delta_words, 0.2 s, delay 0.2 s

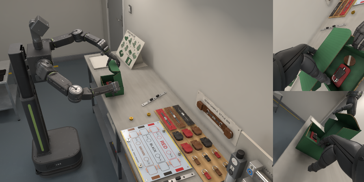R -182 1053 1578, -3 95 30, -12 -30 95, 71, tips 12 -2 105, 18 80 105, 3 82 105, -11 81 102, -24 82 89. L -193 914 1764, -10 99 -1, -99 -10 -4, 81, tips 12 10 103, 18 -88 105, 3 -90 106, -11 -90 102, -24 -88 86. Base. Camera 1947, 0 55 83, 100 -1 0

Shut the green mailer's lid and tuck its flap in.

R left 1 down 7 tipnear 2 close 2t500501500i499500500m501496502r500500500l500501500 L left 34 down 39 near 15 tipright 4 close 9t500497501i500501500m500504500r500503500l500502501 B500500500
